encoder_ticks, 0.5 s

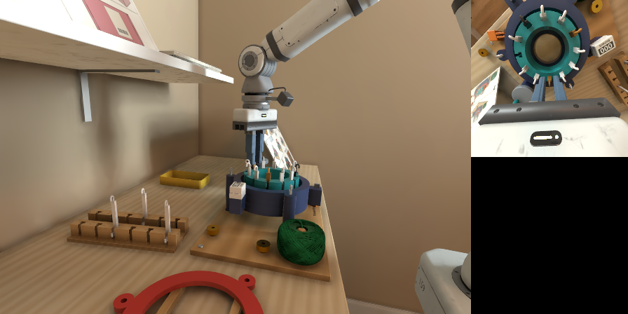R joints 11 17 104 0 60 12, 537 -95 922, -1 1 -100, 39 92 0, 16. Torso joints 359. Base. Camera 362 482 1060, 36 -91 -22, -93 -37 3
2177,2239,3229,2050,2733,2182,16,359,0,0,2048

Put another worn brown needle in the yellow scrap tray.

2177,2246,3237,2050,2718,2182,16,359,0,0,2048
